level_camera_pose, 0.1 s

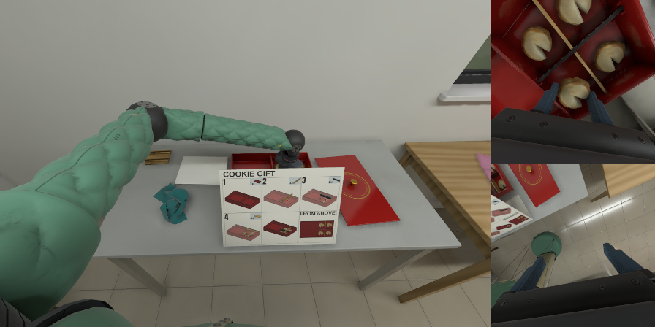R 635 182 181, 0 100 0, 99 0 -15, 110. L 175 705 595, -1 100 0, 62 0 -78, 54. Base. Head 9 46. Camera 1567, 0 72 69, 100 1 0
R659545295500600500599500485110 L544676399499600500562500422054 B500500500 E500500

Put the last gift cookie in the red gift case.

L544683399500600501562501422051
